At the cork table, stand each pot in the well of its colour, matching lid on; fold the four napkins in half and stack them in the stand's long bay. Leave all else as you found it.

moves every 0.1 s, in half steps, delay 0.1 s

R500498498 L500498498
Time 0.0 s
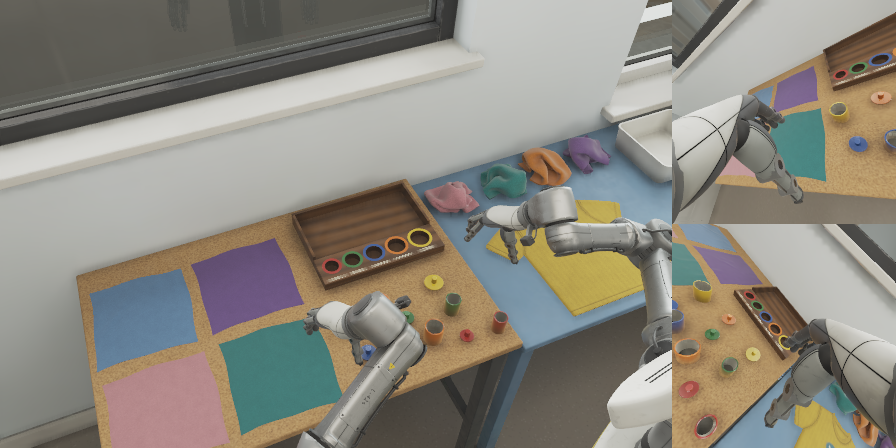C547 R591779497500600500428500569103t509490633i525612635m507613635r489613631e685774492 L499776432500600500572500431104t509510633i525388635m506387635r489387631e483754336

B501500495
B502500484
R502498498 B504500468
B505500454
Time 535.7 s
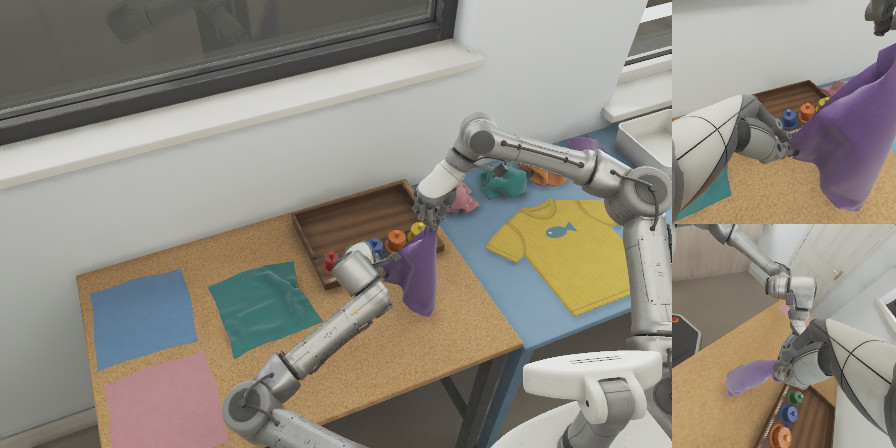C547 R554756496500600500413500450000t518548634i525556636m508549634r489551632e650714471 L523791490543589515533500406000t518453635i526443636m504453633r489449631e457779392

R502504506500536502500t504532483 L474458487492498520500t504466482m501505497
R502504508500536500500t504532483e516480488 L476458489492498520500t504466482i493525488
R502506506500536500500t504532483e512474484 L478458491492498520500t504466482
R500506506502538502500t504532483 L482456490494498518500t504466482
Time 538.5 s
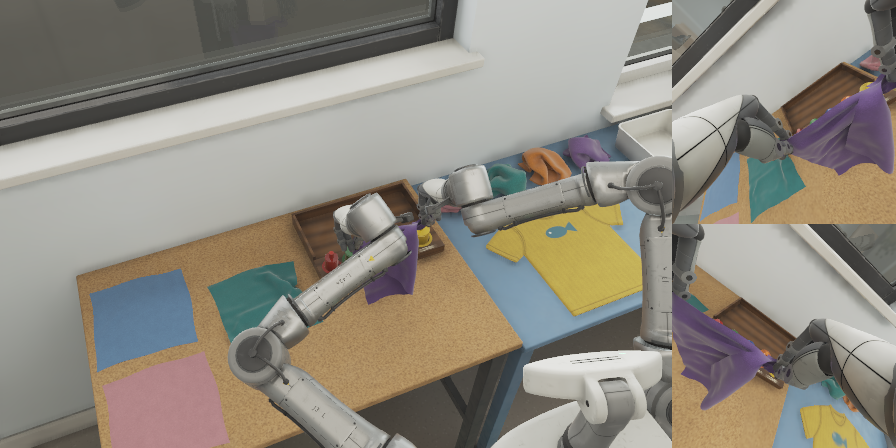C547 R553765507500600500462500593000t518548634i525556636m508549634r489551632e641684449 L509765489500600500537500407000t518451634i527442637m505455632r489449631e463747403

R502500498t504532483 Lt504467482
Rt504532483 Lt504467482
Rt504532483 Lt504467482
Rt504532483 Lt504467482
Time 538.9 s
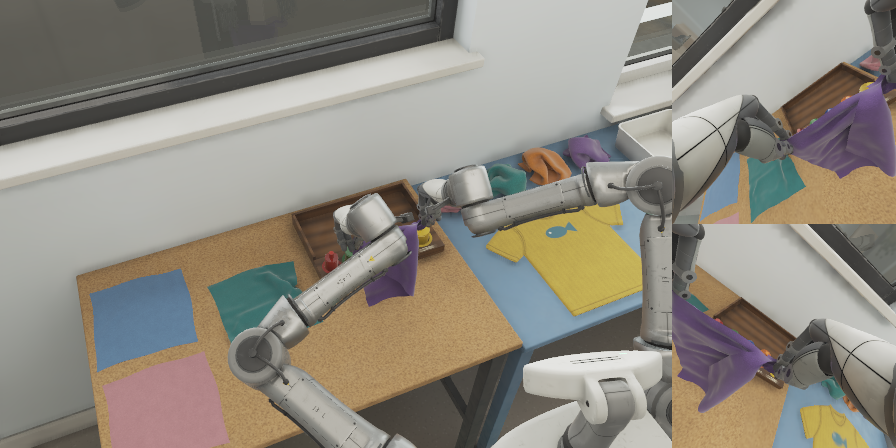C547 R553765507500600500462500593000t518548634i525556636m508549634r489551632e641684449 L509765489500600500537500407000t518451634i527442637m505455632r489449631e463747403

Rt504532483 Lt504467482
Rt504532483 Lt504467482
Rt504532483 Lt504467482
Rt504532483 Lt504467482
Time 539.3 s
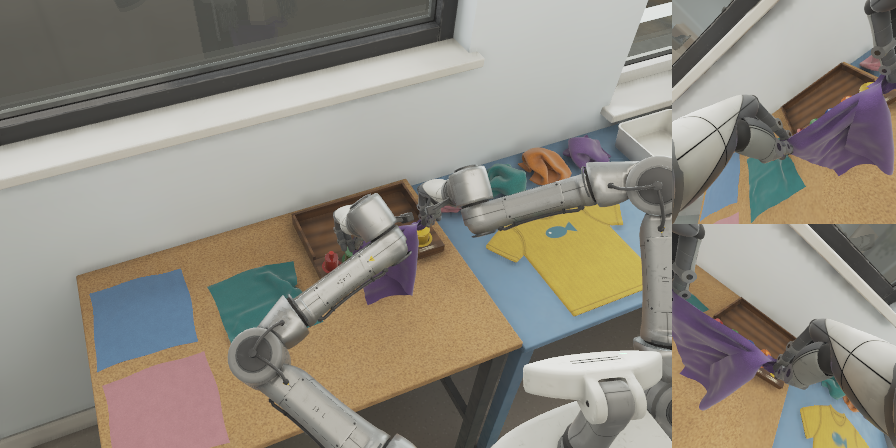C547 R553765507500600500462500593000t518548634i525556636m508549634r489551632e641684449 L509765489500600500537500407000t518451634i527442637m505455632r489449631e463747403

R502498498500496500500t504532483 Lt504467482
R502498498500490500500t504532483 Lt504467482
R504498498500484500500t504532483 Lt504467482
R504498498500478500500t504532483 L504498498t504467482
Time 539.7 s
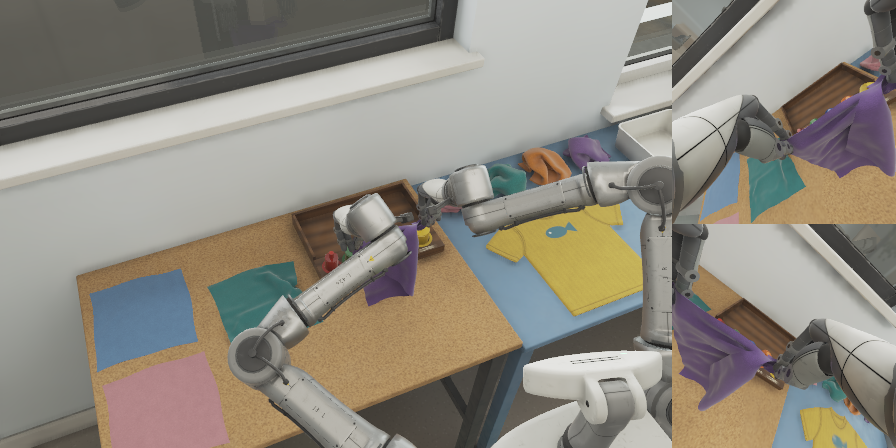C547 R553765507500600500459500591000t518548634i525556636m508549634r489551632e642684449 L509765489500600500537500407000t518451634i527442637m505455632r489449631e463747403

R502498496500472500500t504532483e518512514 Lt504467482
R502498496500468500500t504532483 L502498496t504467482
R504498498500464500500t504532483 L502498496t504467482
R504498498500462502500t504532483 Lt504467482
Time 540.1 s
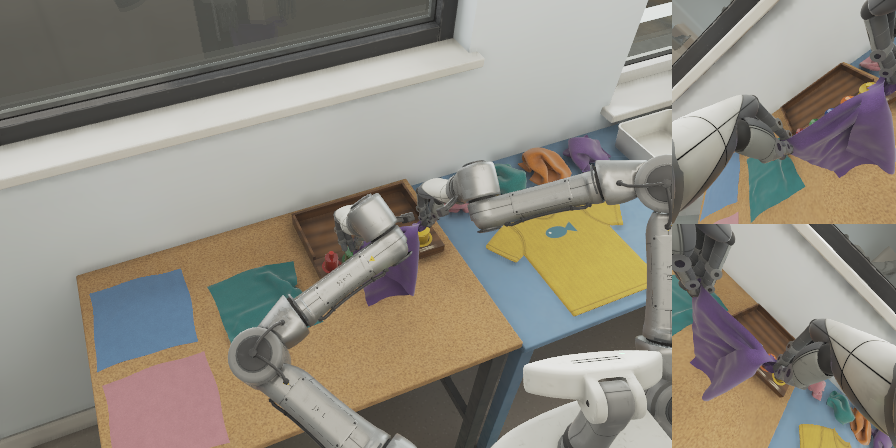C547 R553765507500600500442500581000t518548634i525556636m508549634r489551632e647686452 L509765489500600500537500407000t518451634i527442637m505455632r489449631e463747403

R504500498500462502500t504532483 L504498498t504467482
R504500496500464500500t504532483 Lt504467482
R502498496498462500500t504532483 L502498496t504467482
R502498496498462500500t504532483 Lt504467482
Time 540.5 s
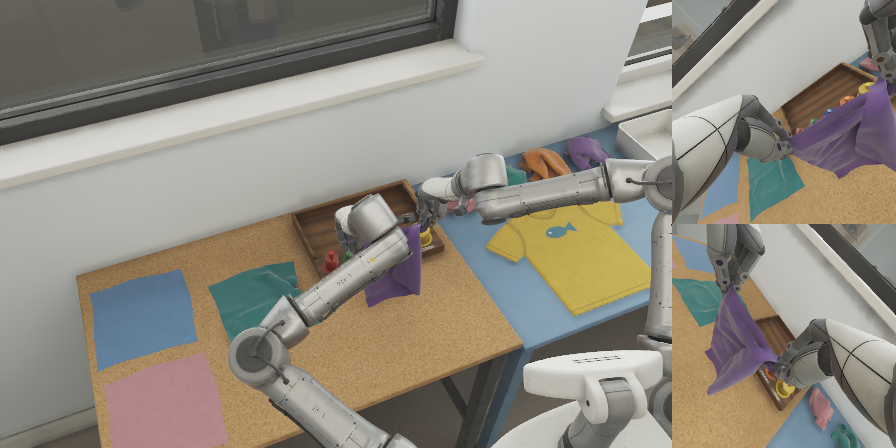C547 R554765507500600501421500562000t518548634i525556636m508549634r489551632e653692456 L510765489500600500537500407000t518451634i527442637m505455632r489449631e463747403

R504500498500462500500t504532483 L502498496t504467482
R504498498500462500500t504532483e509540528 Lt504467482
R502498496500462500500t504532483 L504498496t504467482
R502498496500462500500t504532483 Lt504467482
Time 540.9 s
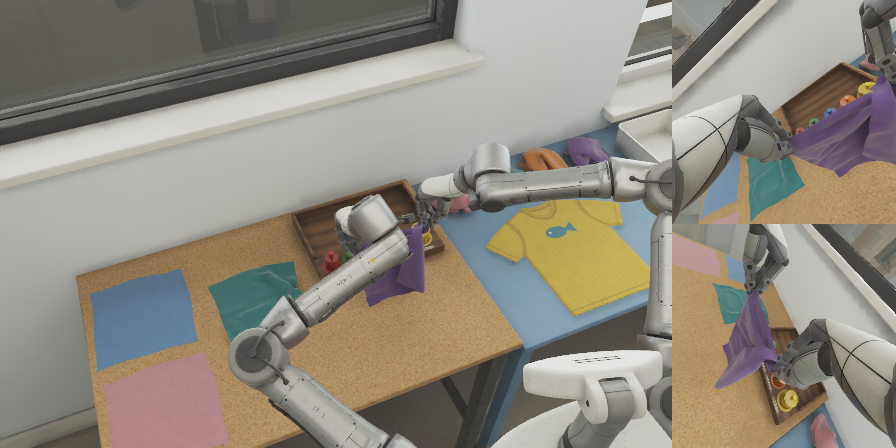C547 R554766506500600500407500537000t518548634i525556636m508549634r489551632e658700462 L510765489500600500537500407000t518451634i527442637m505455632r489449631e463747403

R502498496500462500500t504532483 Lt504467482
R504498498498462500500t504532483 L502498498t504467482
R502498496498462500500t504532483i496479490 L502498496t504467482
R502500496500462500500t504532483 Lt504467482
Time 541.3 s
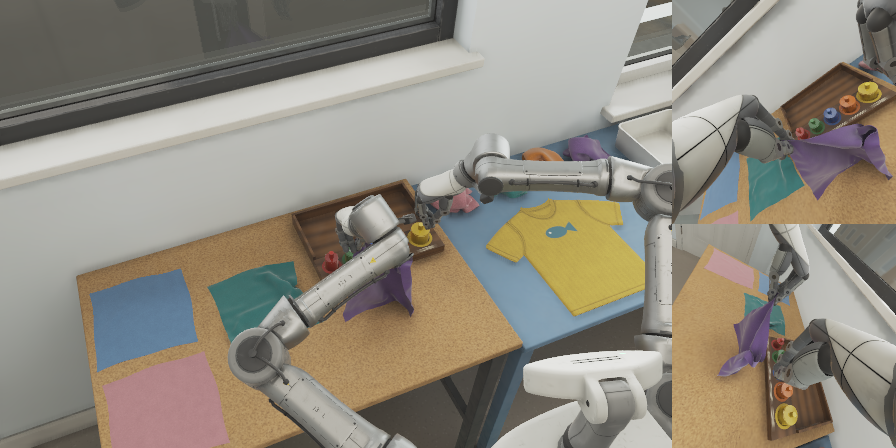C547 R554765506500600500400500508000t518548634i524556636m508549634r489551632e659709468 L510765488500600500537500407000t518451634i527442637m505455632r489449631e463747403

R502500496500462500500t500503499i500496498m499505500r500504500e476532519 L502498496t504467482
R502498496500462500500t500502500i500497499 L502498496t504467482
R502498496500464498500t500504498i499495498m499503500 L502498496t504467482
R502500498500464498500t502517493i497487495m499498499 L502498496t504467482
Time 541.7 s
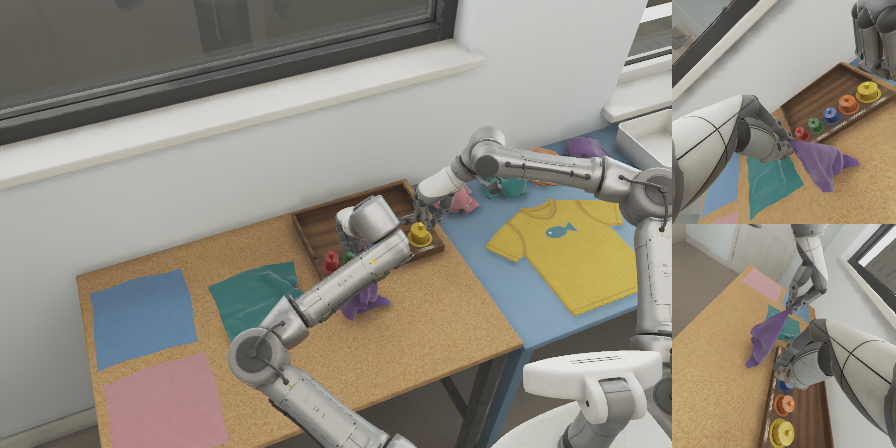C547 R554765505499600500402499480000t518548634i526557636m507552634r489554631e656716472 L510765488500600500537500407000t518451634i527442637m505455632r489449631e463748403

R500500498500462500500t501511496i497490496m500499500 L502498496t504467482
R502498498500462500500t501507497i498492497m500501500 L502498496t504467482
R502498496498462498500t500498500i499497499m500503501e454520509 Lt504467482
R502498496500462498500 L504498496t504467482
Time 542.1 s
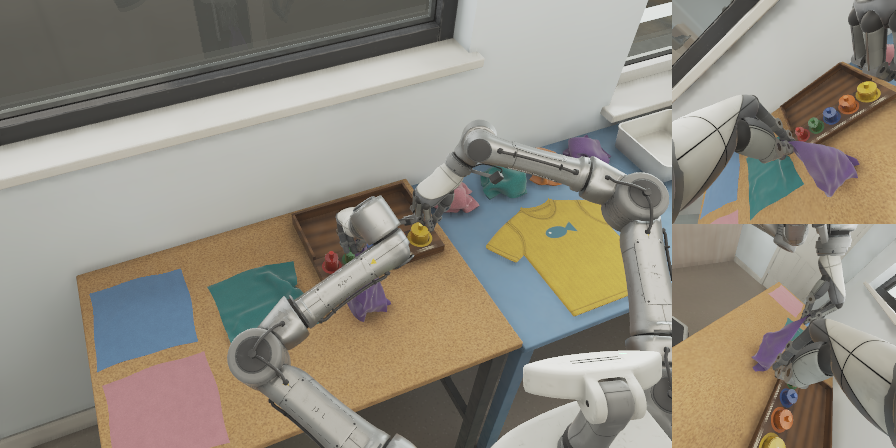C547 R555765505499600501412500453000t518549633i526557636m506552634r489555632e650722475 L510765488500600500537500407000t518451634i527442637m505455632r489449631e463747402

R502498496500462498500t500500499 Lt504467482
R502500496500462498500 Lt504467482
R502500496500462500500 L502496498t504467482
R502500496500462500500 L502496496t504467482
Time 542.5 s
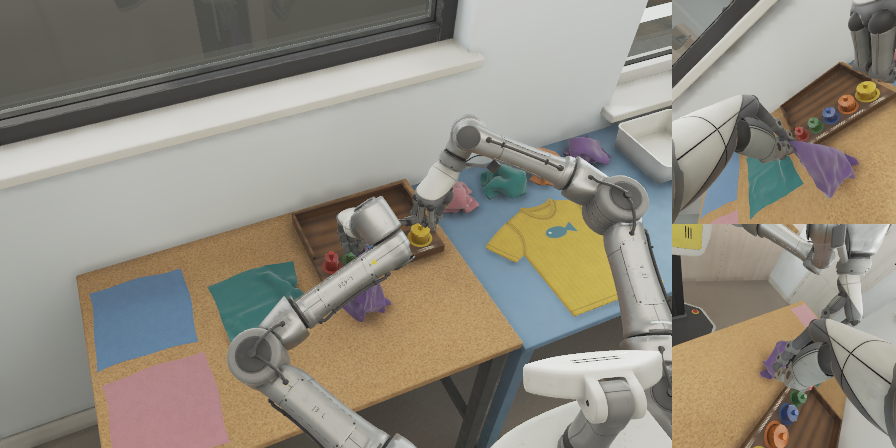C547 R555765505500600500429500430000t518547633i526557636m506552634r489555632e641725476 L511765487500600500537500407000t518451634i527442637m505455632r489449631e463747402

R502498496500464498500e440508495 Lt504467482
R502498494500464498500 L502498496t504467482
R502498494502462498500 L502498496t504467482
R502498496502462498500m500501501 L504498496t504467482
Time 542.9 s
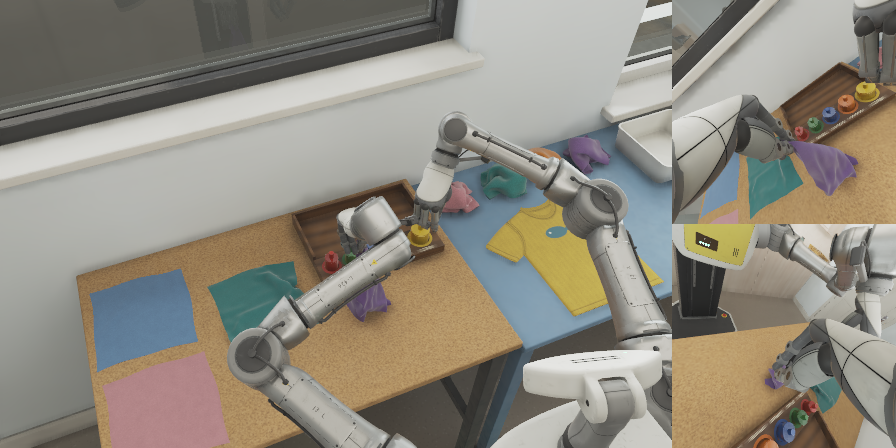C547 R555765505499600500451499413000t518547633i526557636m506553634r489555632e631727476 L511765487500600500537500407000t518451634i527442637m505455632r489449631e463747402

R502498496500462498500 Lt504467482
R502500496500464498500e436502484 Lt504467482
R502502494500466498500e437486475 Lt504467482
R502502494500470498500e427460458 L502498496t504467482
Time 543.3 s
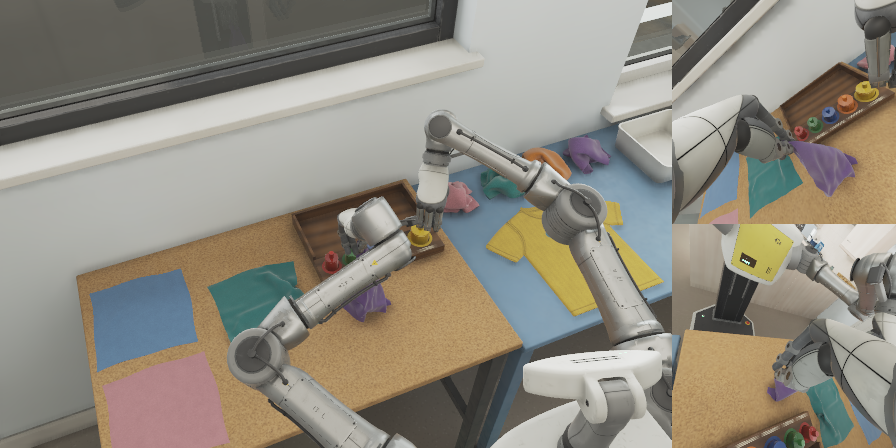C547 R555766504499600499478499402000t518547633i526557636m506553634r489555632e621728474 L511765487500600500537500407000t518451634i527442637m505455632r489449631e463747402

R504502492500478498500e419448448 Lt504467482
R504492496504486500500e433460454 L502498496t504467482
R506490498506488502500e465486477 Lt504467482
R508496498504492500500e488504496 Lt504467482
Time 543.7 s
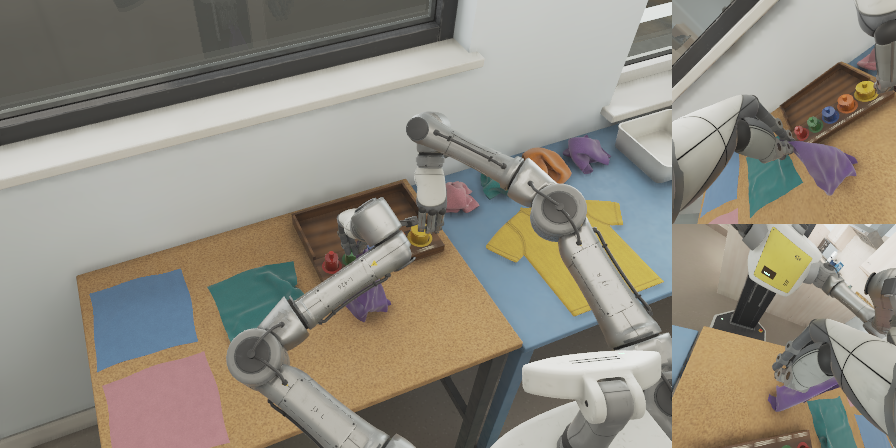C547 R555766504500600499495499400000t518547633i526557636m506553634r489555632e608718465 L511765486500600500537500407000t518451634i527442637m505455632r489449631e463747402

L506498500498500500500t504467482
Lt504467482
L502498498t504467482
Lt504467482
